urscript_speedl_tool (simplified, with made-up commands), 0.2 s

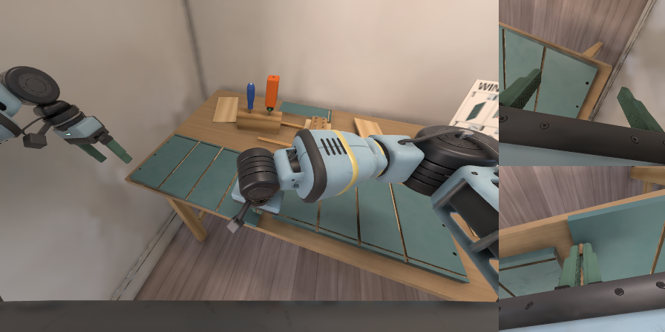R 25 438 210, 5 99 16, -94 0 34, 6. L -401 359 333, 25 97 -6, -93 26 26, 110. Base. Head 0 50. Camera 475, 0 77 64, 100 0 0

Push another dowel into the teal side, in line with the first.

right: speedl(in_tool([0.010, 0.000, 0.046, 0.00, 0.00, 0.00]), a=5)
right: rq_move(255)
left: speedl(in_tool([0.000, 0.000, 0.000, 0.00, 0.00, 0.00]), a=5)
left: rq_move(0)
set_base([0.000, 0.000, 0.00])
set_head([0.00, 0.00])
